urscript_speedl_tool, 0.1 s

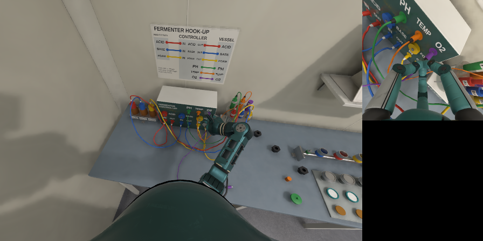R 159 621 483, -13 60 79, 98 -6 20, 0, tips 0 -6 152, 5 3 153, -6 3 153. Base. Camera 815, 0 79 62, 100 0 0

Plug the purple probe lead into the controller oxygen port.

speedl(in_tool([0.018, 0.009, 0.020, 0.00, 0.00, 0.00]), a=5)
rq_move(192)
set_thumb([0.000, 0.000, 0.000])
set_index([0.000, 0.000, 0.000])
set_middle([0.000, 0.000, 0.000])
set_base([0.000, 0.000, 0.00])
